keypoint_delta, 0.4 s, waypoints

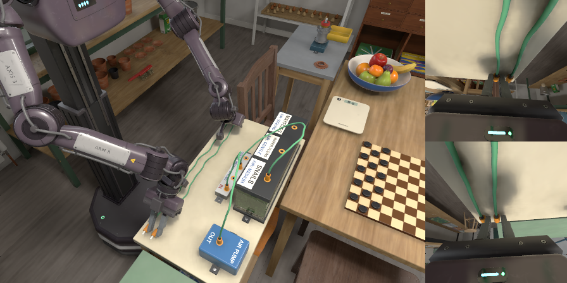R -183 817 401, -31 77 -57, 88 0 -48, 22. L 91 818 889, 32 76 56, -87 0 49, 13. Base. Camera 835, -1 73 69, 100 1 0

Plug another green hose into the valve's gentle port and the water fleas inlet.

R500499499520500491481501512 L501498500509501493487501506 B500500500
